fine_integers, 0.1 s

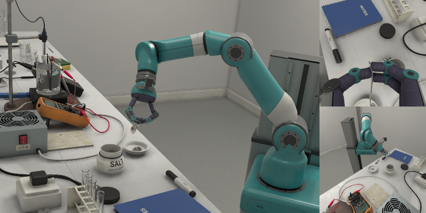R 246 -409 1047, 63 16 -76, 43 -89 17, 0, tips 0 -7 107, 10 3 108, -10 3 108. Camera 1486 40 1592, -89 -28 -35, -33 94 9
24581,-40890,104684,28430,7510,10954,0,0,-687,10707,967,287,10817,-967,293,10795

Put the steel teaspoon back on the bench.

25854,-39307,102294,29295,10005,7773,0,0,734,9768,967,-1078,9840,-967,-981,9860
